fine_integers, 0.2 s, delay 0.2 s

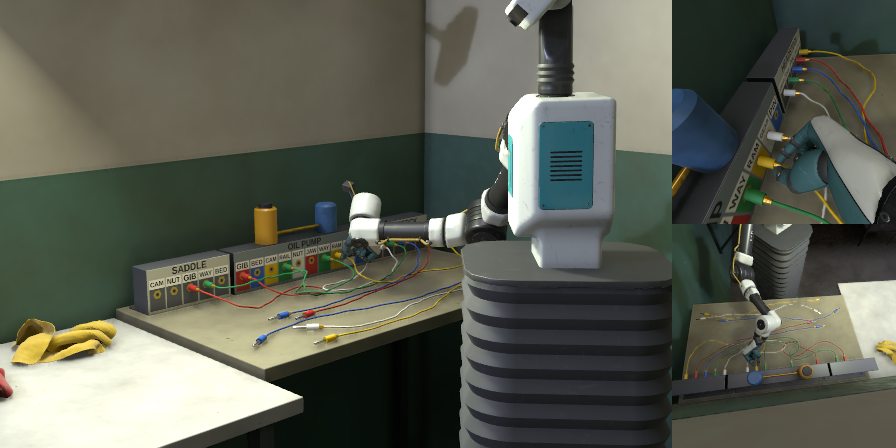R 433 -678 871, 62 -35 -71, -66 -72 -21, 0, tips 13 36 124, 16 54 126, 6 44 71, -10 41 64, -21 39 58. Base. Camera 238 1723 1442, 9 -98 -20, -100 -9 -1
43272,-67848,87098,25921,-11284,11678,0,1274,3626,12419,1622,5422,12566,630,4370,7141,-988,4052,6365,-2121,3905,5767,0,0,0

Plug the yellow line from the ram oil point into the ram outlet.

43317,-67799,86991,25909,-11260,11721,879,1537,2819,12420,1517,6559,12482,630,4367,7372,-986,4051,6581,-2121,3899,5987,0,0,0
